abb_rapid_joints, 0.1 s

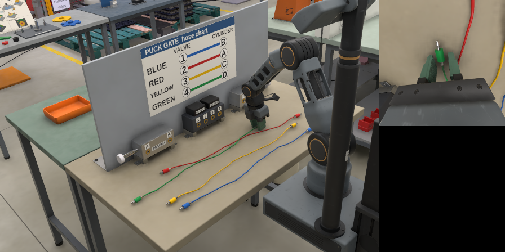R joints 13 27 109 -13 43 91, 480 -125 15, -1 -16 -99, -100 6 0, 28. Torso joints 493. Base. Camera -538 1022 911, 69 -53 -50, -64 -76 -9
MoveAbsJ [12.7,27.0,109.4,-13.2,42.9,90.5], vmax, fine, tool0;
g_MoveTo 27.6;
Set_torso [492.7];
Set_base [0.0,0.0,0.0];

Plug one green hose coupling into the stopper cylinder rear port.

MoveAbsJ [12.7,27.1,109.4,-13.3,42.7,90.7], vmax, fine, tool0;
g_MoveTo 0.0;
